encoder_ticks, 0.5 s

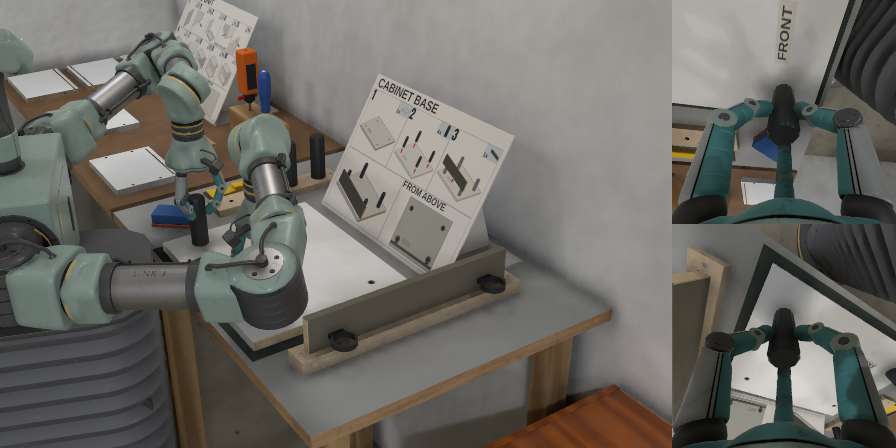R joints 92 25 -70 113 -133 138 110, 415 -79 99, 0 0 -100, -31 95 0, 28, tips 0 -22 146, 19 11 145, -19 11 146. L joints 110 51 -87 139 -105 113 -70, 315 204 99, 0 0 -100, -54 -84 0, 27, tips 0 21 145, 19 -11 145, -19 -10 146. Torso joints 261. Base. Camera 286 -1339 858, 17 87 -47, 98 -20 -3
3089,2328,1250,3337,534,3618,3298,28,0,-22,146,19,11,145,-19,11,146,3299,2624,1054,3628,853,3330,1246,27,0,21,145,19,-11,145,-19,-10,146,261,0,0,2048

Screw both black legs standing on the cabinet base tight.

3041,2310,1308,3337,416,3738,3989,12,0,-5,138,-2,0,133,1,-3,133,3338,2624,995,3630,872,3281,496,12,0,0,135,-7,5,128,8,3,130,264,0,0,2048
